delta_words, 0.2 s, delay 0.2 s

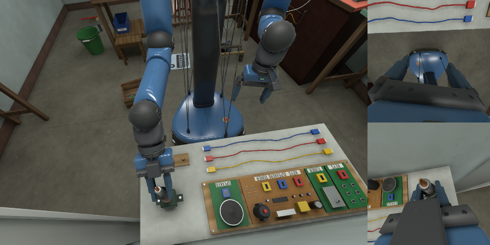R -93 489 70, 10 71 -69, -99 0 -15, 33. L 205 491 396, -10 99 -8, -99 -9 9, 94. Base. Camera 637, -6 85 52, 100 7 0

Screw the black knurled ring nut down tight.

R left 1 cw 35 close 10 L right 0 B500500500
